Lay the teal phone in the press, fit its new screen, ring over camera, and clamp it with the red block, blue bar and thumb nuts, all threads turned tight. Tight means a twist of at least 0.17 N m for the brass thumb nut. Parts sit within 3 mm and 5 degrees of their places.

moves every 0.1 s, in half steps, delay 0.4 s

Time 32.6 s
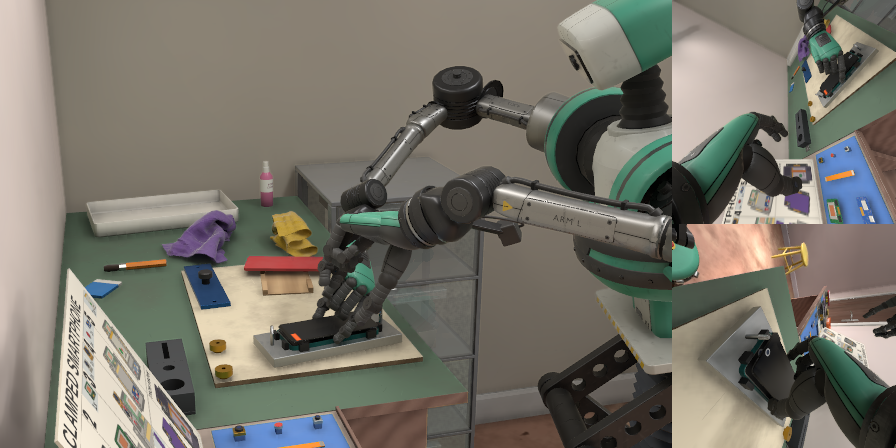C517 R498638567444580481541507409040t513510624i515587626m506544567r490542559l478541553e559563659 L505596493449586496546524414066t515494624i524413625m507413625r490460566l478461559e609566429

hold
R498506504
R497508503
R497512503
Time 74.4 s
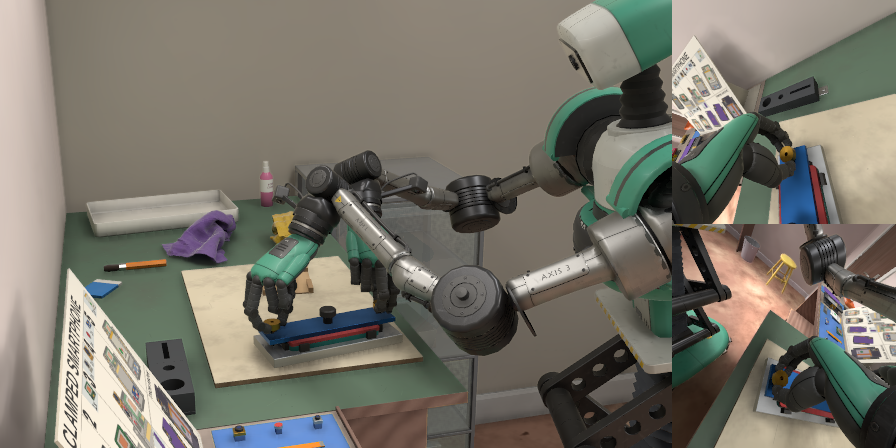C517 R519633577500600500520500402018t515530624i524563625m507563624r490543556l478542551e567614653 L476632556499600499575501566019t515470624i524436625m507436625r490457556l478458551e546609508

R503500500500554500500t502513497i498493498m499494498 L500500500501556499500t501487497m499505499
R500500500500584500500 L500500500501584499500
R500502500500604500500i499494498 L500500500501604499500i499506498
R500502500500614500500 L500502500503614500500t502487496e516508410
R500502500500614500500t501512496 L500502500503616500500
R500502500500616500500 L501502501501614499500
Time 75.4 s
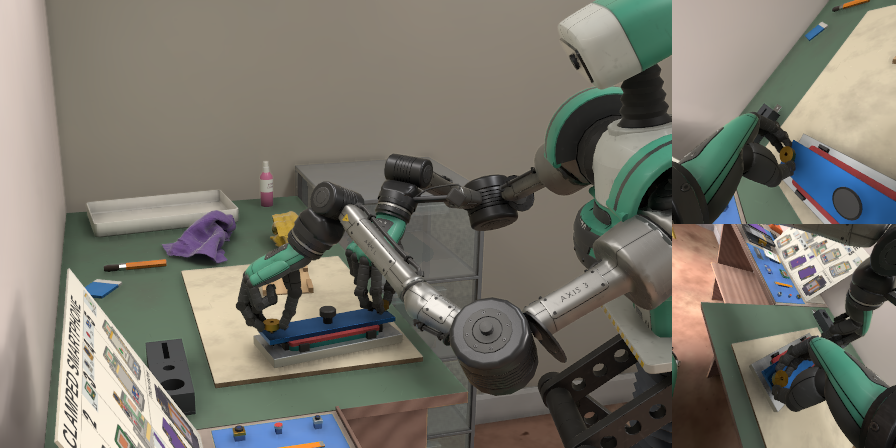C517 R519633577501600501433501426019t515530624i524564625m506563624r490543556l478542551e577616660 L476632556500600500598500478019t515470624i524436625m506436625r490457556l478458551e549612487

R500500500501566499500e460498452 L501500504503566500500
R500500497501550499500e435432499 L503502503501552499500
R501502499503546497500e416374525 L503502503499548499500
R500504503503550497500t503508498i499496499m500496498e417350521 L503502503499550499500t501491498i499504499m500502499
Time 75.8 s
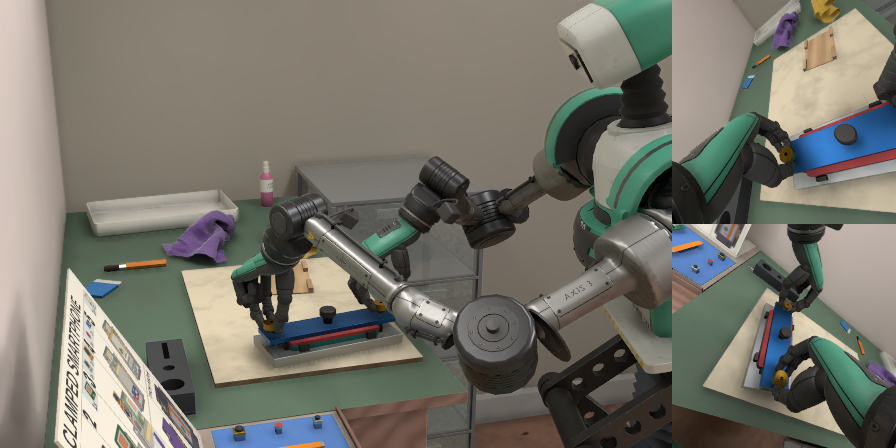C517 R519633577501600499400501505019t515529624i524563625m506563624r490543556l478542551e571624646 L476632555501600500546499411019t515470624i523436625m506436625r490457556l478458551e547607485

R500504506503558497500t501502500i500499500m500498500e428350494 L503502503499556499500t500497500i500501500m500501500
R500504506501554499500t500499500i500501500m500501500e445364483 L503502503500552500500t500501500i500499500m500499500
R500502506501512499500t500499500i500501500e477400505 L503502500500510500500i500498500m500498500
R500502506500460497500t500499500i500502500m500503500 L503502500499458499500t500501499i500498500m500497500
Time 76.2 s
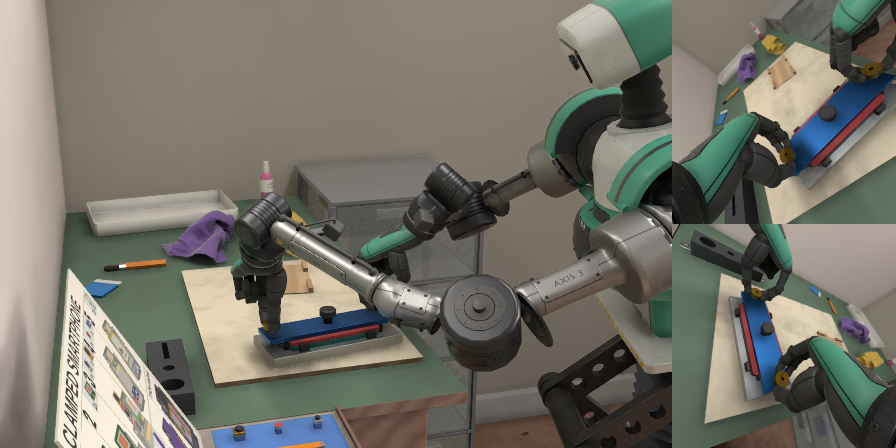C517 R519633577500600499408501540019t514530623i524563625m506564624r490543556l478542551e557604648 L476632556501600500511500401019t515471624i523436625m506437625r490457556l478458551e544602491

R501502504499416499500t500499500i500503500 L501502499497416500500t500502500i500497500m500497500
R501500501499392499500e562480591 L503500500497394500500m500498500
R501498499497382500500 L503498500499386501500i500499500m500498500r500501501l500501501
R501498499497382500500m500501500 L501498501500386503500i500499500m500498500r500501502l500501504
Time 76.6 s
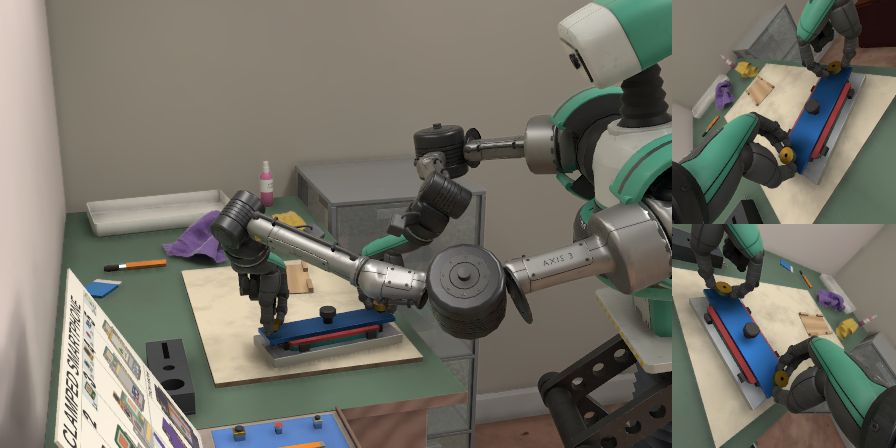C517 R519633577500600500418500557023t515527624i524564625m506564624r490543556l478542551e551583649 L476632556501600500492500400023t515473624i523435625m506435625r490457556l478458551e543601493

R501498499497386503500i500501500r500499502l500499501e567488561 L500498500501388501500r500502506l500501503
R499498499497390503500 L500498500501392501500r500501504l501501506
R499498499496394501500l500500501 L500498500500396500500i500499501r500501506l501501504
R499496499496400501500 L500498503497400500500r500501505l501501504
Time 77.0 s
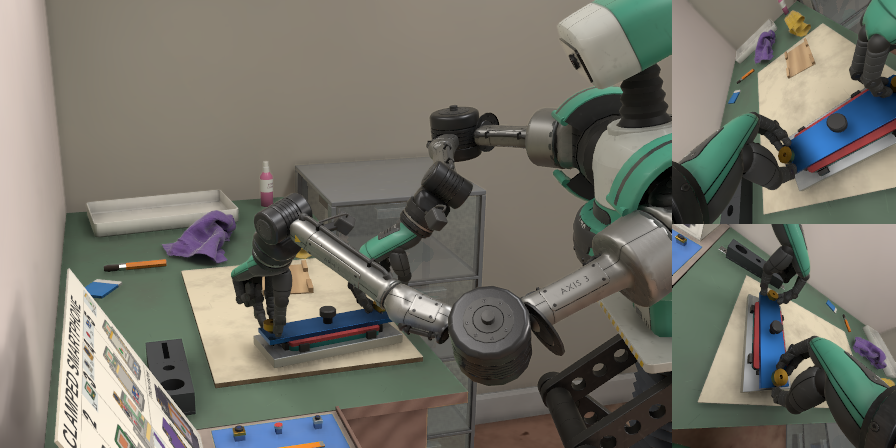C517 R519634577502600500401502489026t514526624i524567625m506567624r490543556l478542551e564580665 L476632556501600499560499420027t514475624i523432625m506432625r490458556l478459552e549609482

R497496500497402503500 L500500503497402500500m501500500r500501503l500500502
R499498499497402503500i500499500 L500500500497402500500r500500502
R499498499499406501500t501502501i499498501m501499501r500498508l501498508 L500500500497404500500t501496500i500504500m500502501l500500501
R501498499497414500500t501504501i499501501m501497501 L501500501497414500500t501495500i500506500m500504501e486480577
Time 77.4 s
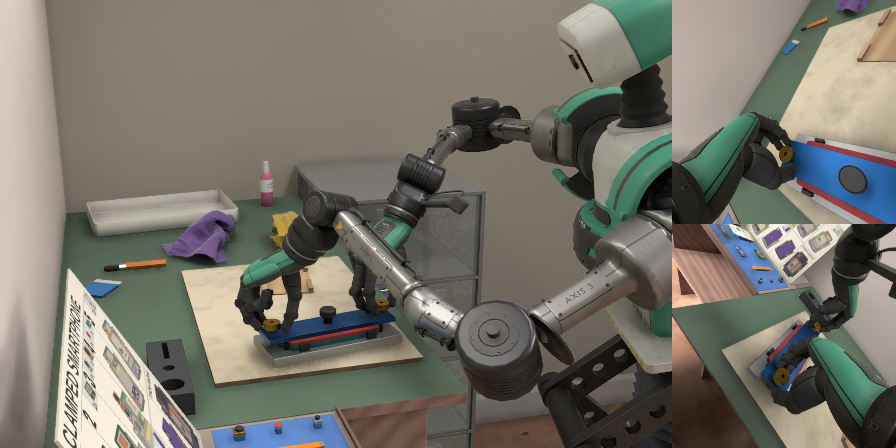C517 R519634577502600501434502424027t514526624i524568625m506567624r490542558l478541552e571578671 L476632555500600501598500481029t514475624i523431625m506431625r490459563l479461558e549612487

R501498499499436499500 L503500500497436500500t500495500i500506500m500505500
R501500499500488500500t500505500m499500500e493494496 L501498499499488499500t500501500i500505500m500506500
R503500500501540501500t500504499i500495499m500498499 L501498499499540499500t501495499i500503499m500502499
R503500500500576500500t501508497i500493498m500496498r500500498l500500498 L501500499499576499500t502489497i499505498m500503498r500500498l501500498
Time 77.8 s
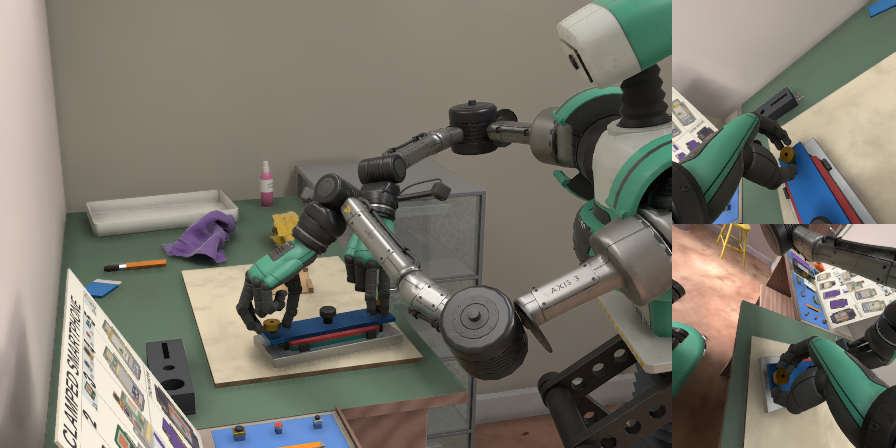C517 R518633577500600501495501400026t515527624i524568626m506567625r490540562l478540556e566581667 L476632556499600501589501546025t515473624i523433626m506432626r490460566l478461560e547610502

R503498500500590500500t502510497i500492498m500494498r500500497l501500497 L503500500501590499500t502483495i499506497m500504497r500500497
R503498500500594500500t502511496m500493497 L501498501501596499500t501485496i499507498l501500497e514504423
R503500500500594500500t502512497i499493499r500500497l501501497 L500498500501596499500i499509498m500506498r500500497
R501500499500594500500r500500497 L501498501501596499500r500500497l501500497
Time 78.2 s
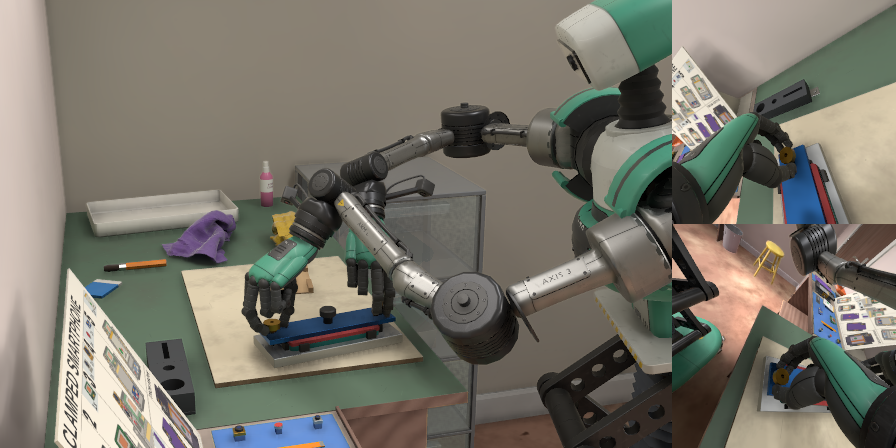C517 R518633577500600501494501400021t514531625i524568626m506566625r490540566l479539560e567580669 L476632556499600500589501545021t515473625i524436626m506436626r490460566l478461560e547611499

R500498500500598500500r500500497l500500498 L501498501501598499500r500500497
R500500500501604501500t503512496m499494498r500500497l500500498 L501500501501604499500
R500500500501610501500 L501500501503610497500r500500497l500500498
R499500501503614500500r500501497l500501498 L500500500503612497500
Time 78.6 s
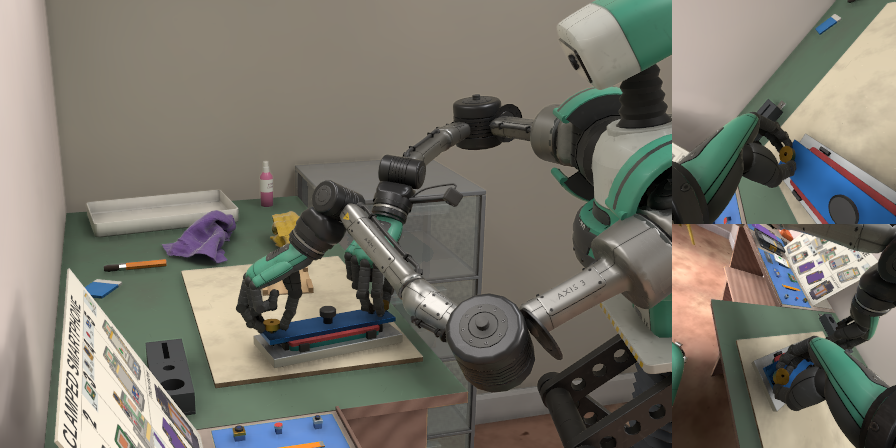C517 R519634577501600501435501424019t514532624i524566625m507565624r490540562l479540556e571577671 L476633556500600499598500481019t516470624i524436626m506436625r490460562l479461557e549611485

R499500501503618500500 L501500501501616499500
R497500503504616502500t501510497i499495498m500497499l500500499e427514404 L501500501503614500500t501490497i499506498m500504498r500499499l500500499
R497500503504600502500t500504499i500499500m500499500r500500501e443504414 L501500501503600500500t500496499i500502499m500501499r500499500l500499500
R497500503503574500500t500501500i500502500m500501500l500499501 L504498502501574499500t500501500i500499500m500499500r500500501l500500501
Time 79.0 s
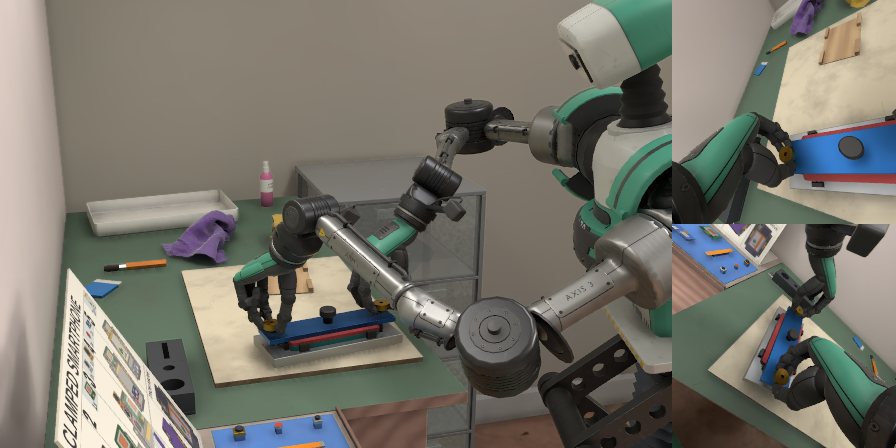C517 R519633577501600499401501487019t515531624i524566626m506564624r491540559l479540554e561580663 L476633556501600499560499420019t515470624i524436626m506436625r491460559l479461554e548607483

R497498503503518500500t500501500i500503501m500503501r500499501 L504498502500518500500t500501500i500498500m500498500
R500500503501464499500t501501499i500504500m500504500 L501500501499462501500t500501500i500498500m500498500
R501500501501418499500t501500499i500504500m500504500e538476566 L500500497499418501500t501501499i500497500m500497500
R501500501500396500500i500503500m500502500 L501498499499396501500t501502499i500496500m500497500
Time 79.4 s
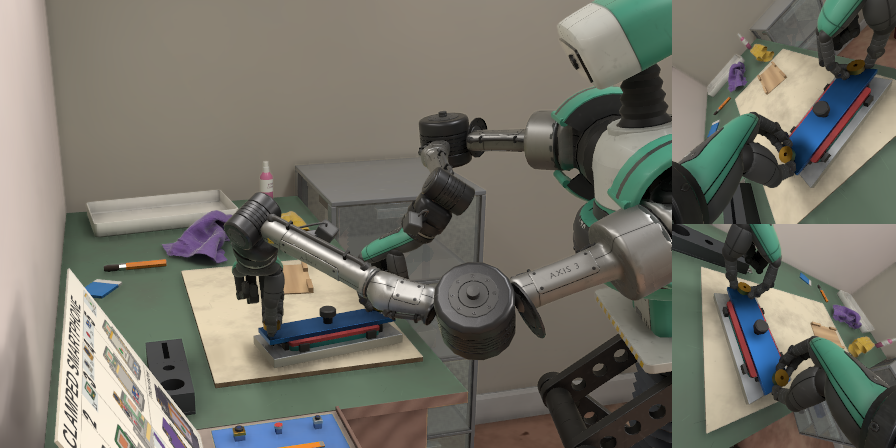C517 R519633577500600498414501551020t515529624i524565625m506563624r491541557l479540552e551582649 L476633556501600500499500400020t515471624i524436626m506436625r491459558l479460553e543600493

R501500501500384500500 L501500501499386501500t501502500
R501500501497382500500 L503500503500384500500r500500502l500500502
R500500500497384500500m500499500e568486565 L501498501501388501500l500500504
R500500500497390500500 L500498500501392501500
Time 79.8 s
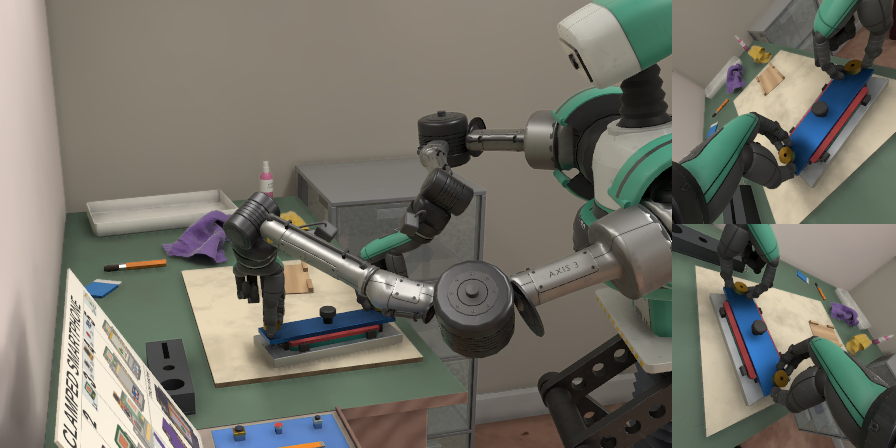C517 R519633577501600499408501540026t516527624i524568625m506567624r491540559l478540553e553581652 L476633556501600499513499401025t514473624i524434626m506433625r491460559l479461554e544602489

R500498500499396501500i501501500 L499498501499398501500r499500502l500500503
R497498500497402503500 L499500501499402501500
R497498500496406501500 L499500501499404501500r500500502
R499498499497406500500 L500500500499404499500r500500502l501500501e484492570
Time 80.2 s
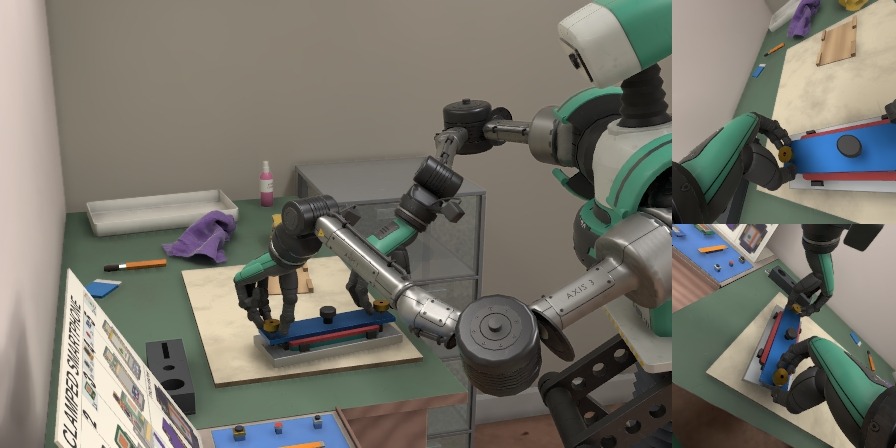C517 R519633577501600501411502454026t515527624i524570626m506567625r491540559l478540553e569577670 L476632556500600500585500447029t515475624i524431626m506431625r491460561l479461557e549610482

R499498499499406501500t500500501i499497500m501499501r499500508l500499506 L500500500499404499500t500498500i500503499m500501500r500500503
R500500500499412501500t500502501i499494500m501497501 L501500499497412500500t500496500i500506499m500504500r500500503
R501500499499424501500t500503501i499494500m500501501 L503502500497426500500t500496500i500505500
R501498499500452500500t500505500i500497500m500502500 L503500500497452500500t500496500m500504500
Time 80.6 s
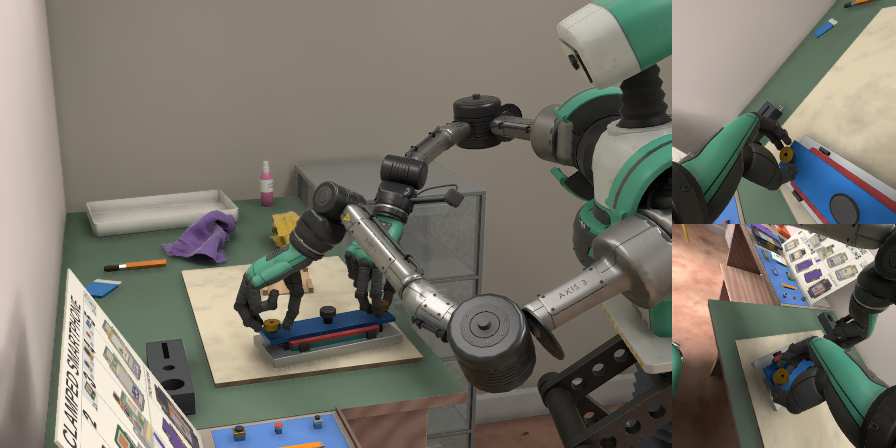C517 R519634577501600501453501412027t515527624i525571626m506567625r491540559l478540553e571577671 L476632556499600501600501504029t515475624i524431626m506431625r490460563l478461559e548611489

R503500500500480500500t500501499m500498499r500501500 Lt500501500m500504500
Rt500505499i499496499m500495499r500501499 L501498499499496499500t501500500m500499500
R501500501500500500500t500507498i499494499m500494499r500500497l501501497 Lt501494498i499503499m500501499r500500499
Rt500508498r500500497 L501500501t501488497i499505498m500504498r500500497l500500497
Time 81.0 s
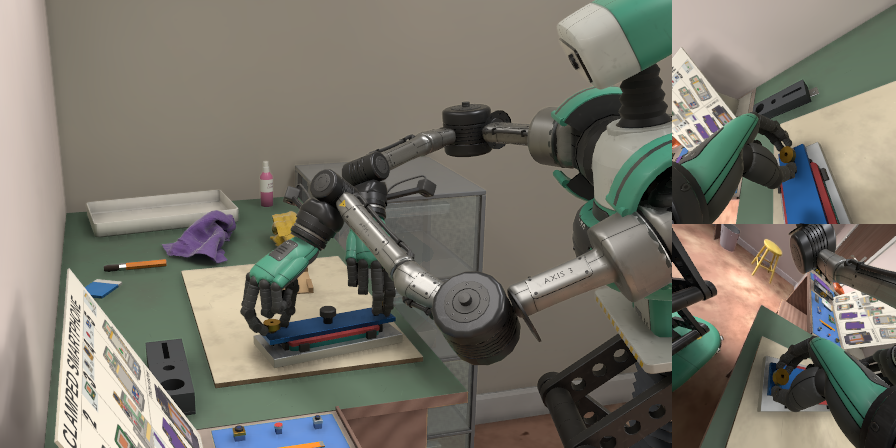C517 R518633577500600500516500401023t515529625i524567626m506566626r490540566l478539559e563581664 L476633556498600501577501563022t515473624i524435625m506435625r490460566l479461559e546608506

R501498501500512500500t501509497i499494498m500494498r500500497e506490506 L501500501499512499500t501490498m500504499
R501500501500538500500t501510497i499493498r500500497l501501498 L500500500500538500500t501493499i499504499m500502500r500500497
R500500500500564500500t501511497m500493497r500500497l501501498 L500500500501564499500t501492498i499505499m500503499r500500497l501499498
R500500500501584499500t501512497i499493498l500500498 L501500499501584499500r500500497l501499498e506510420
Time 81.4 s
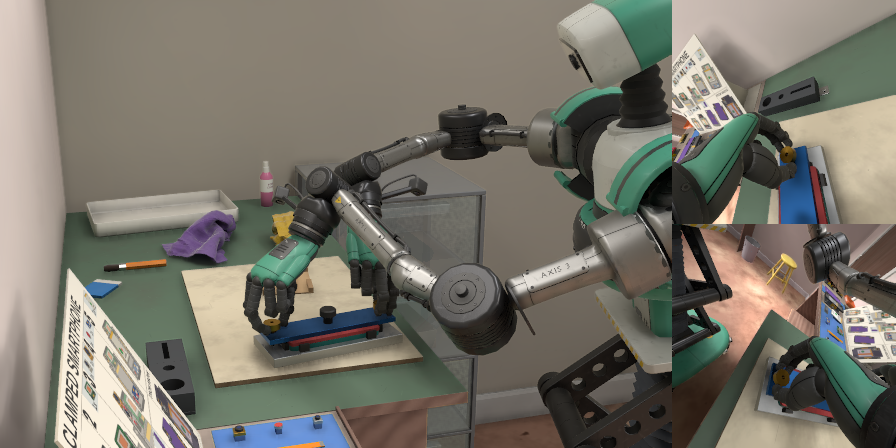C517 R519633577500600500520500402020t515530624i524566626m506565626r490540564l479539558e563581664 L476632556499600500574501567021t515472624i524436625m506436625r490460566l479461559e546608507

R499498501501592499500r500501497l500500498 L500500500501592499500t501490498i499506499r500500497l501499498
R500498500500594500500l500500498 L500500500500594500500t501490497m500504498r500500497l500500498
R501500501501594501500 L501500501501594499500t501489497i499507498l500500498
R500500500501596501500r500501498l500501498 L501500501501596499500t501488497m499505499r500499498l500500498
